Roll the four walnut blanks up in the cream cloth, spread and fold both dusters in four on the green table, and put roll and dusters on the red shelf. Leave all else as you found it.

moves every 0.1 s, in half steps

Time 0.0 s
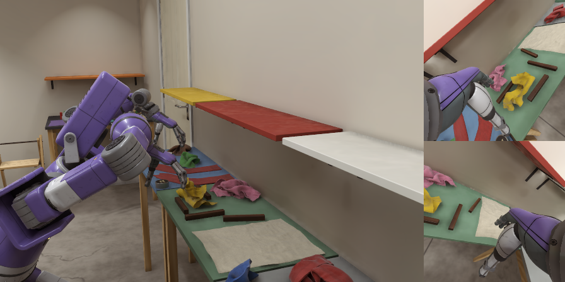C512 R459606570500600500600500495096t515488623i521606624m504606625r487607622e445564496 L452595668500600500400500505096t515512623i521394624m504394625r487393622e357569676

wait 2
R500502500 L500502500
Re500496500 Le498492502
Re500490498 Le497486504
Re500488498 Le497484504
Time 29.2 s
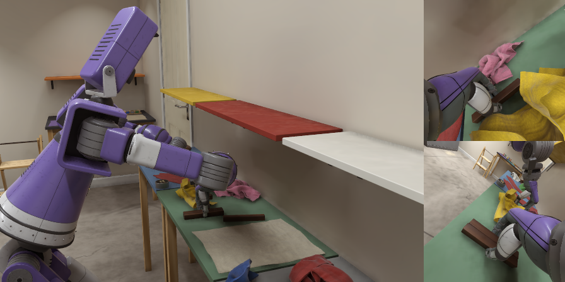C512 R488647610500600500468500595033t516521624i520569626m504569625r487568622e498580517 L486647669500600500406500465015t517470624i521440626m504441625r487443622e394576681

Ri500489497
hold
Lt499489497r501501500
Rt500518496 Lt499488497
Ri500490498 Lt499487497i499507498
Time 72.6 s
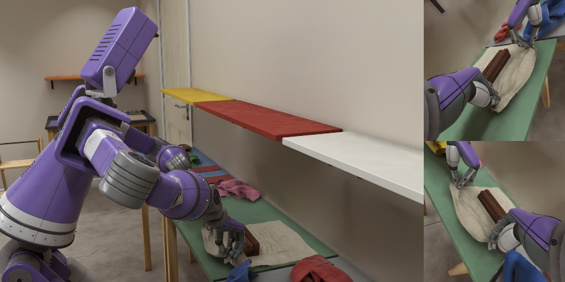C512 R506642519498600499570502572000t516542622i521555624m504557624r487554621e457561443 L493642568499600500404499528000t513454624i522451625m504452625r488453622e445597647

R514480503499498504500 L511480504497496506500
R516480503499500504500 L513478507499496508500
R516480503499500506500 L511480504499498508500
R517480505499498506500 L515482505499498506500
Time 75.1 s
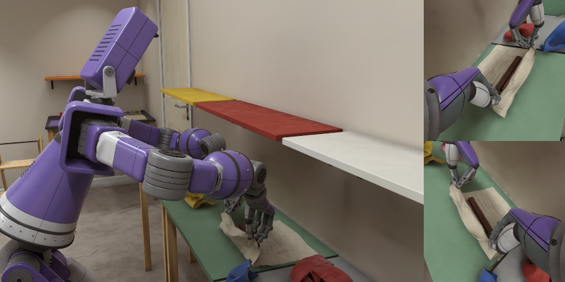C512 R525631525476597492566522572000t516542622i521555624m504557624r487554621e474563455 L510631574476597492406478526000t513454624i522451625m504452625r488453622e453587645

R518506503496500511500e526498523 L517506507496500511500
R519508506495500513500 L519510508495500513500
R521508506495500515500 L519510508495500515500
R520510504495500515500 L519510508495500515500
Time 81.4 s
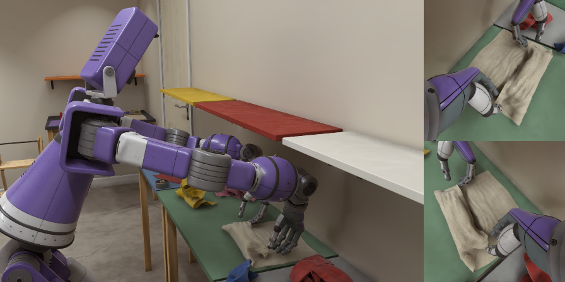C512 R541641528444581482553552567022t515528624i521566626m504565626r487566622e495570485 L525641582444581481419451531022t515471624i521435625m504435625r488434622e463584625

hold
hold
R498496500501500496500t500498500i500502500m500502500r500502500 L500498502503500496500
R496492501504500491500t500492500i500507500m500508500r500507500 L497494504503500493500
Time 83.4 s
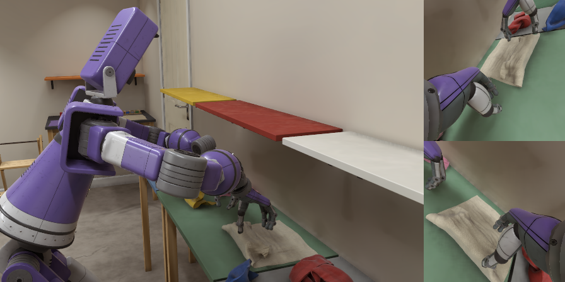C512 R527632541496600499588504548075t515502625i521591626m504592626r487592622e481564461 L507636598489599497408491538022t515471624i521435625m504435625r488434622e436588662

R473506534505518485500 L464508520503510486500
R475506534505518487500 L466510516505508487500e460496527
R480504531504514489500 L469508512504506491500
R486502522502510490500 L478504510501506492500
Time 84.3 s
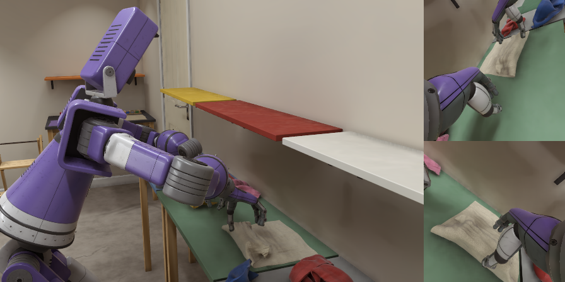C512 R522633549508600503593491535075t515502625i521591626m504592626r487592622e484570466 L499638603500600500410500545022t515471624i521435625m504435625r488434622e426588669

R500506500
R500512500
R500520500502502502500
R500524500
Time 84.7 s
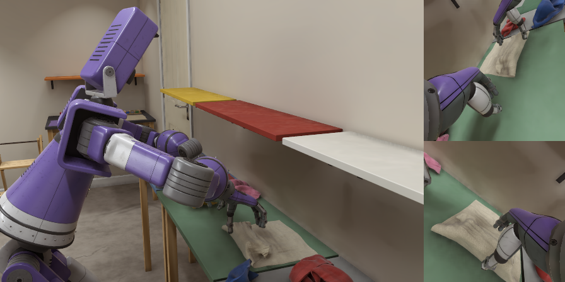C512 R522636549508600503593492535082t515498625i521595626m504595626r487596622e484571466 L499638603500600500410500544022t515471624i521435625m504435625r488434622e426588669

R502526500500502500500
R500526500
R500526500500502502500
R500526500
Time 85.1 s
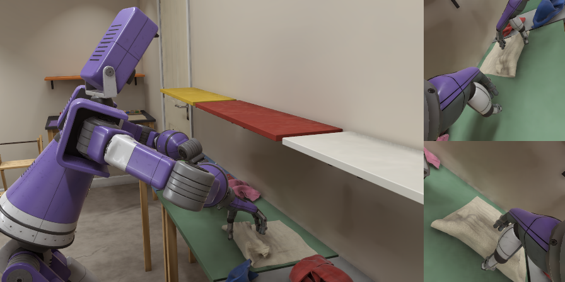C512 R522641549507600503594492534082t515498625i521595626m504596626r487596622e484574467 L499638603500600500410500544022t515471624i521435625m504435625r488434622e426588669

R502522500
R502516502500502500500
R500508500
hold
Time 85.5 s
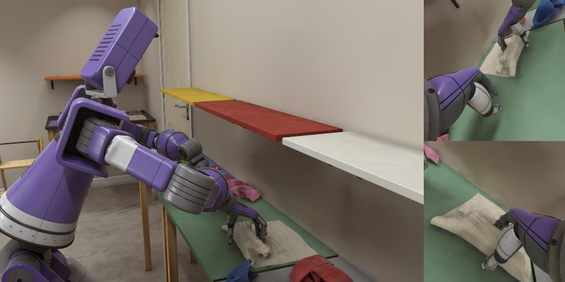C512 R522645550507600503594493533082t515498625i521595626m504596626r487596622e484576468 L499638603500600500410500544022t515471624i521435625m504435625r488434622e426588669

hold
hold
Rt500505500i500496500m500495500r500495500
Rt500511500i500491500m500489500r500489500
Rt500511500i500490500m500489500r500489500
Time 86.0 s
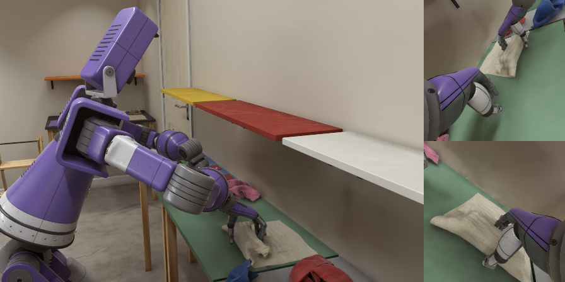C512 R522644550507600503594493533073t515503625i521591626m504590626r487591622e484576468 L499638603500600500410500544022t515471624i521435625m504435625r488434622e426588669

Rt500511500i500490500m500488500r500489500
Rt500510500i500490500m500488500r500488500
Rt500510500i500490500m500487500r500488500
Rt500509500i500488500m500494500r500493500
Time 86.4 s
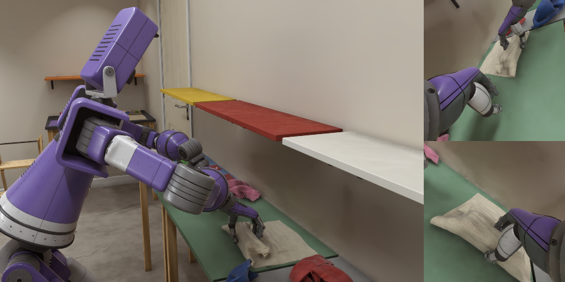C512 R522644549507600503594493533043t515517625i521576626m504573626r487574622e484576468 L499638603500600500410500544022t515471624i521435625m504435625r488434622e426588669

Rt500508500i500494500m500494500r500494500
Rt500503500i500495500
Rt500505499
Ri500495499m500497499r500496500
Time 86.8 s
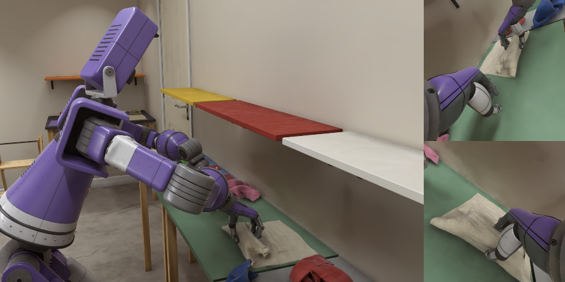C512 R522644550507600503594493533038t515519625i521572626m504571626r487570622e484576468 L499638603500600500410500544022t515471624i521435625m504435625r488434622e426588669

Rt501510498i500492498m500496498r500494500
Rt501515497i500490498m501494498
Rt501516497i499490498
hold
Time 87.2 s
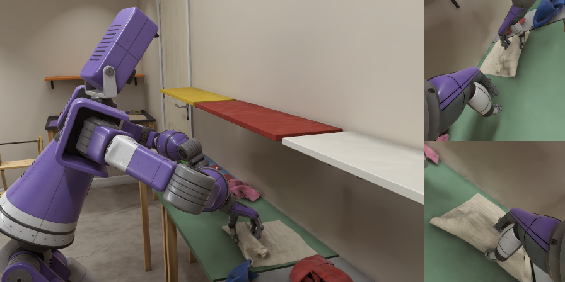C512 R522644549507600503594493533037t516518625i521570626m504570625r487567623e484576468 L499638603500600500410500544022t515471624i521435625m504435625r488434622e426588669

hold
Ri500491498
hold
R498500500
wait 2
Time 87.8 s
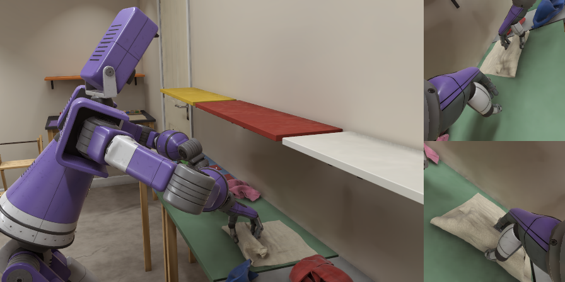C512 R522644549507600503594493533037t516518625i521570626m504570625r487567623e484576468 L499638603500600500410500544022t515471624i521435625m504435625r488434622e426588669

hold
hold
R498500500
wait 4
R498500500
hold
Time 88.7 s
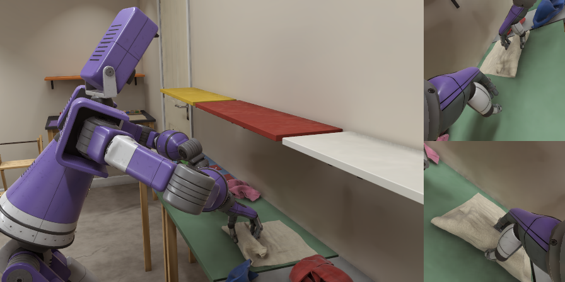C512 R521644549507600503594493533037t516518625i521570626m504570625r487567623e484576468 L499638603500600500410500544022t515471624i521435625m504435625r488434622e426588669

hold
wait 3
R502500500499500504500
R502498500498500510500e509486508
R506498503495500513500
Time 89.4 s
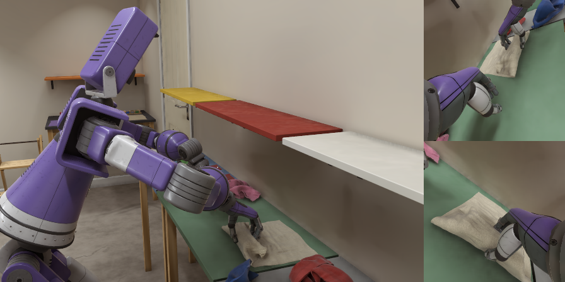C512 R521644549505600502594495533037t516518625i521570626m504570625r487567623e485574469 L499638603500600500410500544022t515471624i521435625m504435625r488434622e426588669

R507498503495500517500
R507498503494498519500
R508498501494498519500
R508498501494500519500t500517497
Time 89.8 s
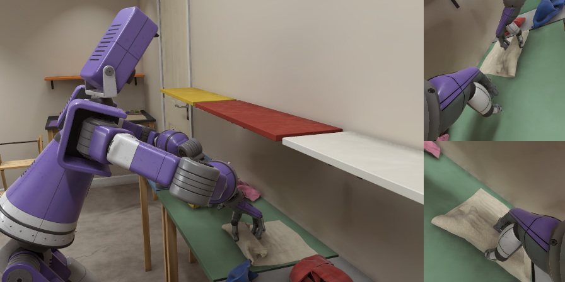C512 R522644550490599498594510533036t516518625i521570626m504569625r487567623e487572471 L499638603500600500410500544022t515471624i521435625m504435625r488434622e426587669

R508498501494500519500
R506498501494500519500
R507498503494500519500
R507500503496500520500r500497499
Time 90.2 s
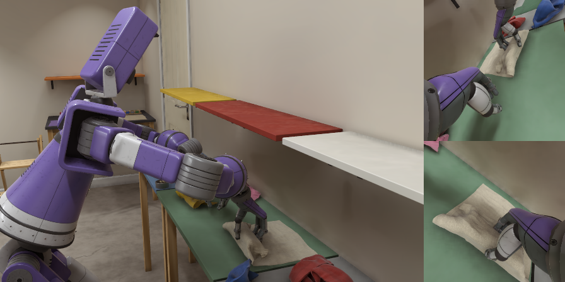C512 R523644550476597494591525532035t516519625i521570625m504569625r487566623e490570475 L499638603500600500410500544022t515471624i521435625m504435625r488434622e426587669

R507500503496500520500t500515497
R508500501494500519500
R508500501494500519500t500514497
R508502501494500519500i500492498
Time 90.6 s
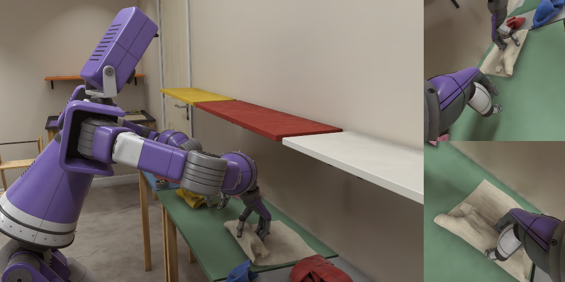C512 R524644550464593491587537531035t516519625i521570625m504569625r487566622e493570480 L499638603500600500410500544022t515471624i521435625m504435625r488434622e426587669

R508502501494500519500
R507502503494500519500
R506502503494500519500t500516497
R506502501494500519500i500492498e513494529
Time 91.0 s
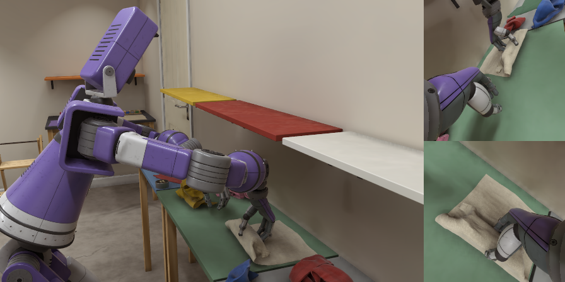C512 R525643551449585487580552529035t516519624i521569625m505569625r487566622e495570485 L499638603500600500410500544022t515471624i521435625m504435625r488434622e426587669

R506500501494500519500
R508498501494500519500
R507498503496500520500
R507498503496500520500
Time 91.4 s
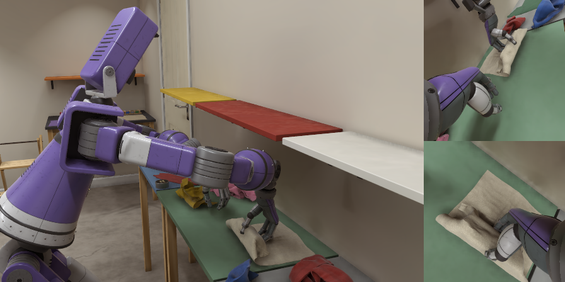C512 R526643551437576484571564527035t516519624i521569625m505569625r487566622e498570492 L499638603500600500410500544022t515471624i521435625m504435625r488434622e426588669

R506498501494500519500
R506496501494500519500
R506496501494500519500
R506496501495500515500
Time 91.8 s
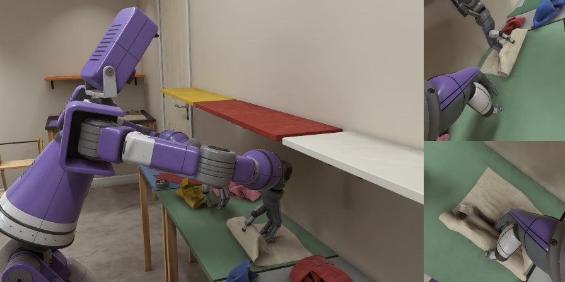C512 R527642551427566481561575525035t516519624i521569625m505569625r487566622e499572500 L499638603500600500410500544022t515471624i521435625m504435625r488434622e426588669

R504498501496500511500
hold
hold
hold
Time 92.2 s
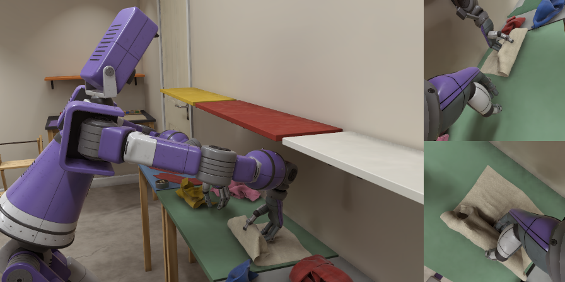C512 R527642551424562480557579523035t516519624i521569625m505569625r487566622e500572504 L499638603500600500410500544022t515471624i521435625m504435625r488434622e426588669

R504500501500500498500t500514498i499493499m500497499r501498499
R508500501501500494500t500507499i499499500m500502500r501504500
R509502504502500490500t499500500i500505500m499507500r500509500
R511502504504500489500t499497500i500507500m500508500r500510499
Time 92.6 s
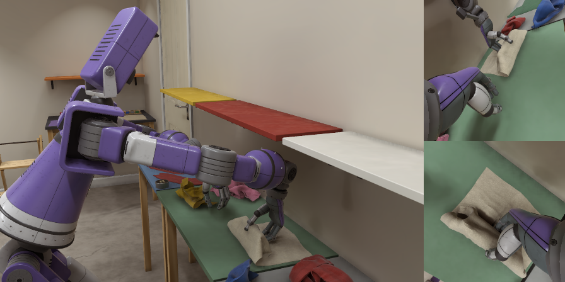C512 R528642552425564481560577524036t516520624i521571626m504570625r488569622e500572503 L499638603500600500410500544022t515471624i521435625m504435625r488434622e426588669

R514502503505500487500t500495500i500506500m500507500r500508499
R514500503503500484500t500496500m500504500
R513500505503500482500i500501500
R513500505505500483500
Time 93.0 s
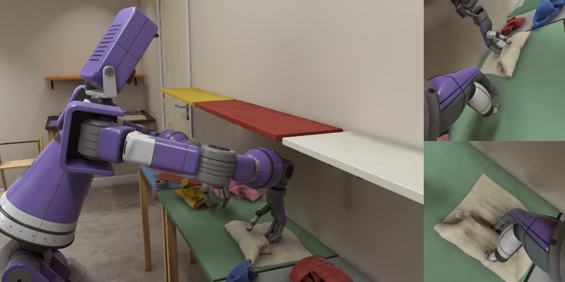C512 R532642553434573483568568526047t515516624i521578626m504578625r487578621e499571500 L499638603500600500410500544022t515471624i521435625m504435625r488434622e426588669

R510500502505500485500i500499500
R509498504505500485500t500501500m500499500
R509498504503500484500
R507498503503500484500
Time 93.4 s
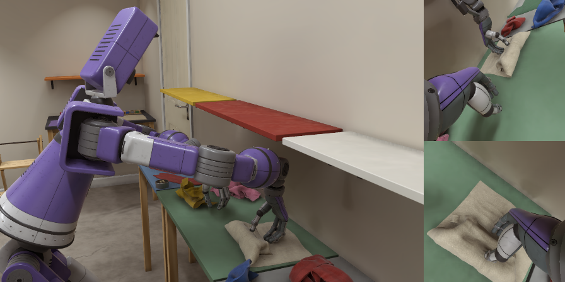C512 R534642553442580485575560528046t515516624i521577626m504578625r487578621e499571496 L499638603500600500410500544022t515471624i521435625m504435625r488434622e426588669

R506500503505500487500
R504500501503500493500
R502500500501500496500
hold
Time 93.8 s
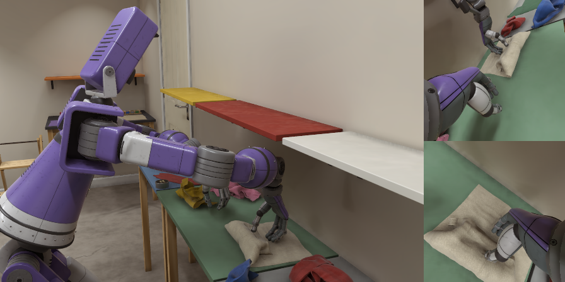C512 R536642554448585487579553529046t515517624i521577626m504577625r487578621e498570494 L499638603500600500410500544022t515471624i521435625m504435625r488434622e426588669

hold
R500500500
Rt500497500i500502500m500503500r500502500
R500496500500500498500t500492500i500508500m500508500r500508500 L509500498
R498494500501500494500t500486500i500513500m500513500r500513500e500488490 L518498493498500498500
R496490499501500492500t500483500i500517500m500516500r500515500 L529498489497502495500
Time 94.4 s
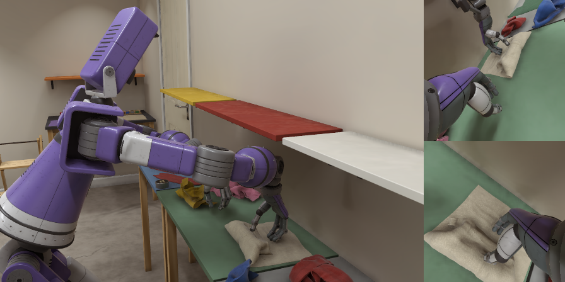C512 R536642554450585487580552529056t515512624i521582626m504582625r487583621e498569493 L500638602500600500410500545022t515471624i521435625m504435625r488434622e427588668

R496486499504502491500t500485501i500517500m500517500r500517500 L537498487497502493500
R496486499504502491500t500484498i500512499m500516500r500515500 L539496485497502493500
R496486497502500488500i500507499 L539496485497502493500
R494488499502500488500i500505499r500505500 L539498485497502493500
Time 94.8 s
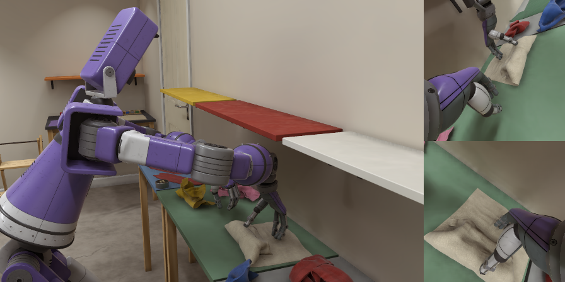C512 R535639554457590489585544530096t515490623i521603625m504605626r487605622e497567489 L509637599505600497411505546022t515471624i521435625m504435625r488434622e432589665

R492488499502500488500 L540498483497502493500
R491490496502502488500 L538498483497502495500
R491492496502502488500 L536500484497502495500
R491494496502502488500 L534500484497502495500
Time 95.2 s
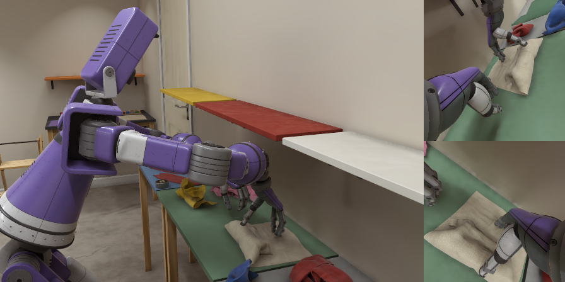C512 R534637553465593491589536530096t515488623i521604625m504606625r487607622e495566484 L517637595508600495412510547022t515471624i521435625m504435625r488434622e437590661

R489494496502502488500 L532502484499502496500
R487494495502500488500 L532502482499502496500
R487494495504500489500 L530502481499502496500
R489494496505502487500 L530502483499502496500
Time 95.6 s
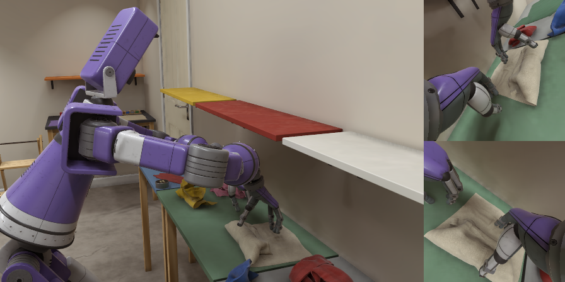C512 R531636552474596493592527530096t515488623i521604625m504606625r487607622e493566480 L524638592511599494413513548022t515471624i521435625m504435625r488434622e442591656

R488494498503502486500 L530502483
R486496497502502488500 L532502484498500498500
R489496496504502489500 L530502483497502495500
R489498496504502489500 L530502483
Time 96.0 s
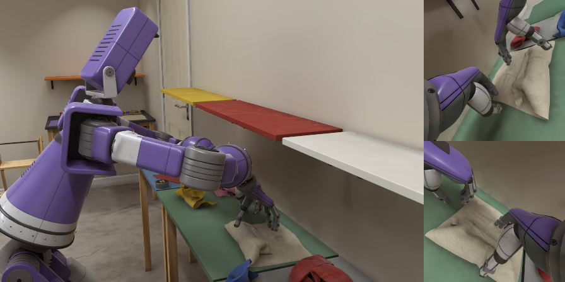C512 R529635552483599496594517529096t515488623i521604625m504606625r487607622e491566476 L531638588513599492414515549022t515471624i521435625m504435625r488434622e446592651

R488498498503500486500 L530502481498502498500e521494477
R489504496502500488500 L530502481498502498500e521494475
R489508496502500488500 L530504481499502496500e519498475
R490512498504500489500 L530504483499500496500
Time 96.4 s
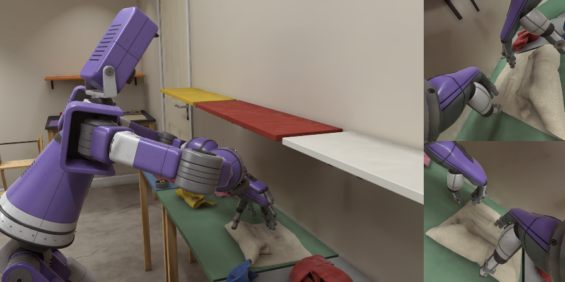C512 R527635551493600498595508529096t515488623i521604625m504606625r487607622e490567473 L537639584515598491415517550022t515471624i521435625m504435625r488434622e450591646

R490512498504500491500 L530502483499500496500
R492514499501500492500 L530502481
R494514499501500494500 L528504481498502498500
R496516499e500502500 L526506481498502498500
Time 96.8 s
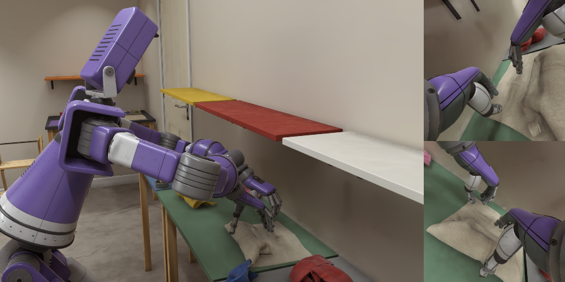C512 R526638551499600500596501529096t515488623i521604625m504606625r487607622e488570472 L543639580517598490416520551022t515471624i521435625m504435625r488434622e454591640

R498514500500500498500 L524508478
R500512502500500498500 L521508473
R500514500 L519510473
R502514500 L515512476
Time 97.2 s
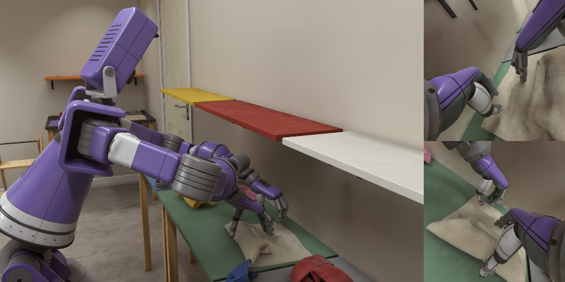C512 R526641551500600500596500529096t515488623i521604625m504606625r487607622e488571472 L548641575517598489416520551022t515471624i521435625m504435625r488434622e458591633

R500514500 L512514480
R500514500 L509514485
R500514500 L506516489
R500514500 L503518494
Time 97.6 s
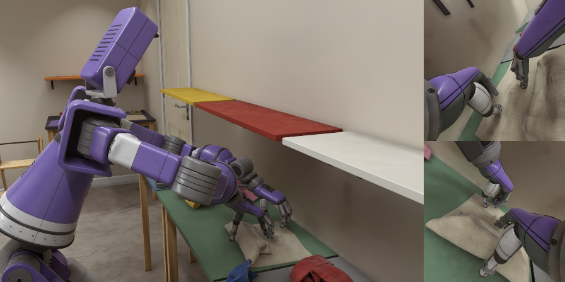C512 R526644551500600500596500529096t515488623i521604625m504606625r487607622e488572473 L550644572517598489416520551022t515471624i521435625m504435625r488434622e459592628

R500512500 L500518500
R500510500 L500514500
R500508500 L500510500
hold
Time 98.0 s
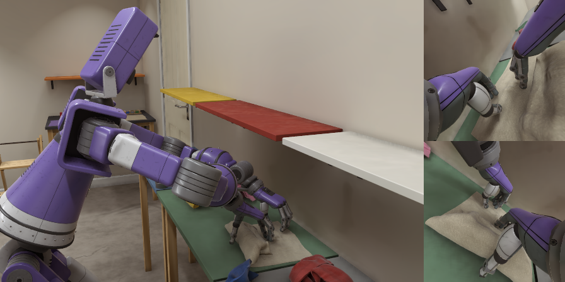C512 R526646551500600500596500529096t515488623i521604625m504606625r487607622e488573473 L550647572517598489416520551022t515472624i521435625m504435625r488434622e459593627

R500502500
hold
hold
Lt500501500
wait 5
Lt501501500
Lt501501501
hold
hold
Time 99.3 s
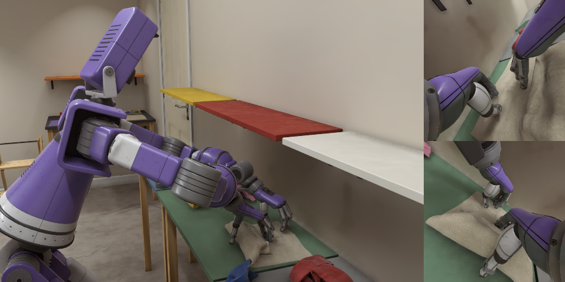C512 R526647551500600500596500529096t515488623i521604625m504606625r487607622e488573473 L550647572517598489416520551022t515471625i521435625m504435625r488434622e459593627

hold
hold
hold
hold
hold
Lt501502500
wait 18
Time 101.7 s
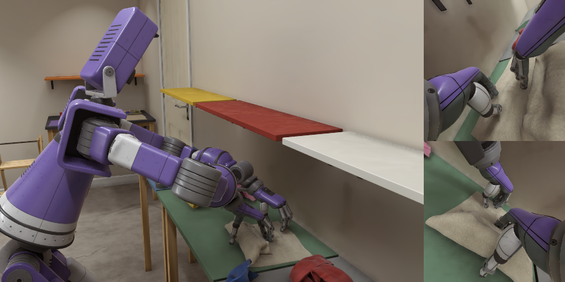C512 R526647551500600500596500529096t515488623i521604625m504606625r487607622e488573473 L550647572517598489416520551022t515472624i521435625m504435625r488434622e459593627

hold
hold
Lt502502501
hold
hold
hold
hold
hold
L500506500
hold
Lt501502500
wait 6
Lt500501501
hold
hold
hold
hold
hold
Lt501501500
hold
hold
hold
hold
R498500498
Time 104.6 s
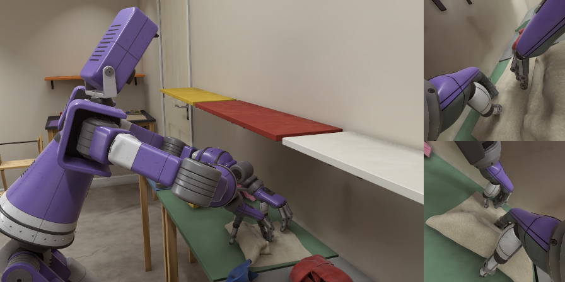C512 R525647551500600500596500529096t515488623i521604625m504606625r487607622e488573473 L550647572517598489416520551022t515472625i521435625m504435625r488434622e459593627

R494500497
R493502497
R491502496
R489500496
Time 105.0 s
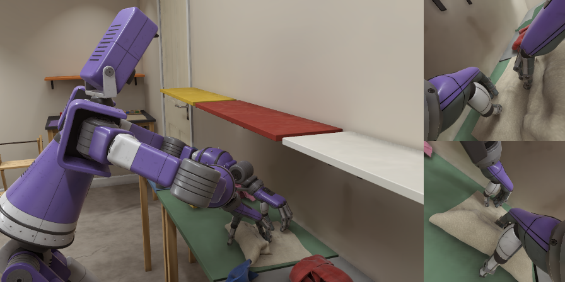C512 R524647550500600500596500529096t515488623i521604625m504606625r487607622e488574472 L550647572517598489416520551022t515472625i521435625m504435625r488434622e459593627

R489500496
R489500496
R489502496
R489502496
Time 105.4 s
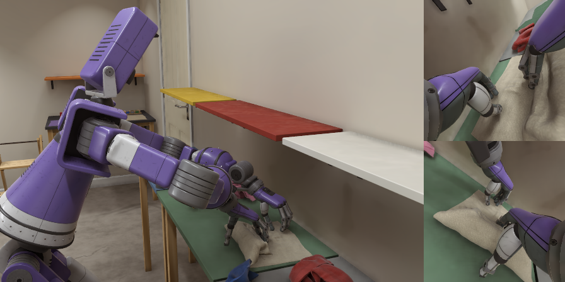C512 R521647549500600500596500529096t515488623i521605624m504606625r487607622e487574471 L550647572517598489416520551022t515472625i521435625m504435625r488434622e459593627

R489500496
R487500495
R487502495
R489502496
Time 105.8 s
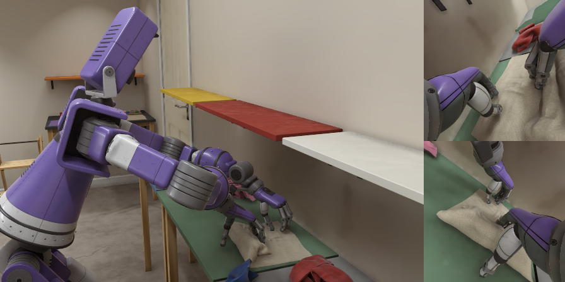C512 R519647549500600500596500529096t515488623i521605624m504606625r487607622e486574470 L550647572517598489416520551022t515472625i521435625m504435625r488434622e459593627

R491500496
R490500498 Lt500501499
R492500499i500502499e500494498
hold
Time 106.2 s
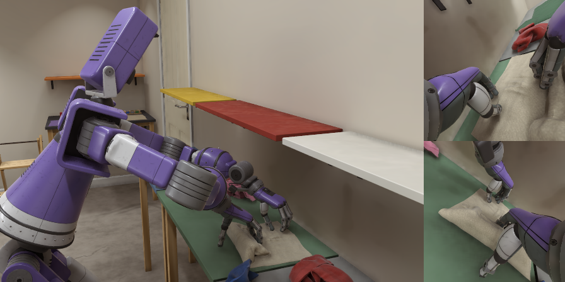C512 R517646548500600500596500529096t515488623i521605624m504606625r487607622e485574469 L550647572517598490416520551022t515472623i521435625m504435625r488434622e459593627

hold
Lt500500501
hold
hold
Ri500504499
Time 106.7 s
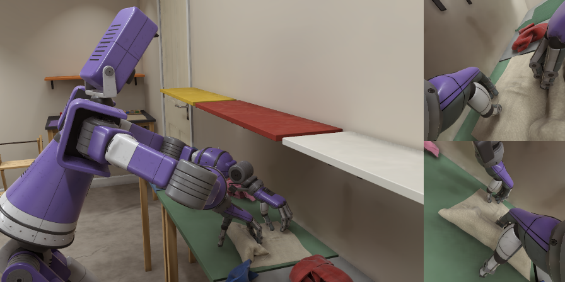C512 R517646548500600500596500529096t515488623i521604625m504606625r487607622e485573469 L550647572517598489416520551022t515472624i521435625m504435625r488434622e459592627

hold
Ri500502499
Ri500499500
Lt501500501
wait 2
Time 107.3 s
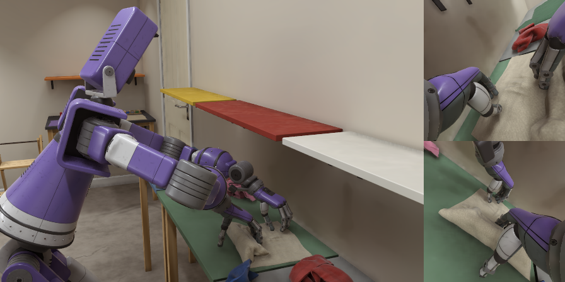C512 R516646548500600500596500529096t515487623i521606624m504606625r487607622e485573469 L550647572517598489416520551022t515471625i521435625m504435625r488434622e459592627

hold
Lt501501500
hold
hold
hold
hold
hold
hold
hold
hold
hold
hold
hold
hold
hold
hold
Lt500501500
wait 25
Lt501501500
hold
hold
hold
hold
hold
hold
Lt501500501
hold
hold
hold
hold
hold
hold
hold
Lt500501500
hold
hold
hold
R496502497
R493502497
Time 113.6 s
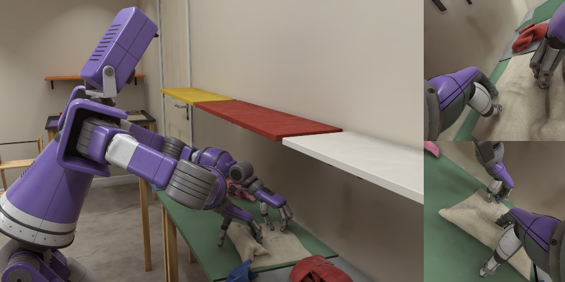C512 R516647548500600500596500529096t515487623i521606624m504606625r487607622e485573469 L550647572517598489416520551022t515472625i521435625m504435625r488434622e459592627

R491500496
R491500496
R489500496i500499501
R491500496
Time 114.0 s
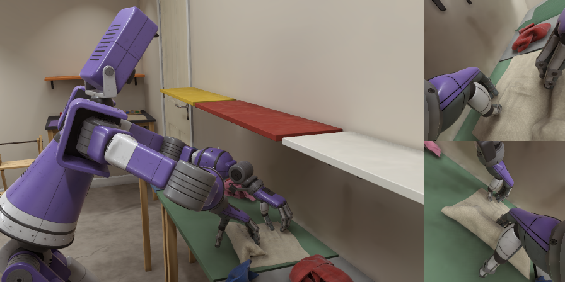C512 R514646547500600500596500529096t515487623i521608623m504606625r487607622e485574468 L550647572517598489416520551022t515472625i521435625m504435625r488434622e459592627

R494500499i500497501
hold
Ri500497501
R500502500
